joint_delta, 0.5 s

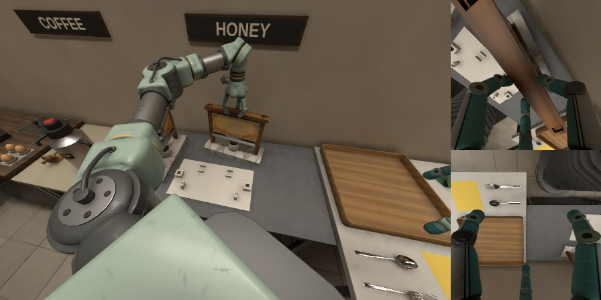R joints 114 43 -91 106 -111 123 113, 451 -205 398, 0 0 -100, 0 100 0, 142, tips 0 -82 147, 71 41 147, -71 41 147. L joints 95 51 -89 70 -130 118 -1, 573 421 283, 1 1 -100, 94 33 1, 47, tips 0 32 147, 26 -17 147, -27 -17 147. Torso joints 422. Base. Head 41 47. Camera 87 54 676, 51 45 -73, 66 -75 0

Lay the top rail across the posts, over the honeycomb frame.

L482501506503502483511485t500485495i496510497m504509498 B500500500
